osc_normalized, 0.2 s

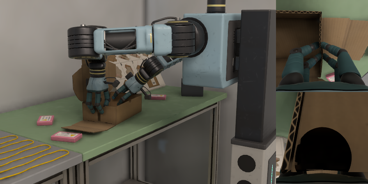R 519 -100 49, 72 10 -69, -14 99 0, 29, tips 19 -22 131, 19 23 131, -19 22 131, -19 -22 131. L 469 114 50, 1 1 -100, -14 99 0, 0, tips 18 2 128, 19 -11 127, -19 -6 131, -19 6 130. Base. Camera -430 1225 417, 53 -82 -20, -84 -54 0

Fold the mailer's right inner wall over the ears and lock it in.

[0.000, -0.005, -0.004, 0.000, 0.000, 0.000, 0.55, 0.000, 0.006, 0.001, 0.000, 0.014, -0.001, 0.000, -0.033, 0.003, 0.000, -0.008, 0.005, 0.000, 0.000, 0.000, 0.000, 0.000, 0.000, 1.00, 0.000, 0.000, 0.000, 0.000, 0.000, 0.000, 0.000, 0.000, 0.000, 0.000, 0.000, 0.000, 0.000, 0.000, 0.000]
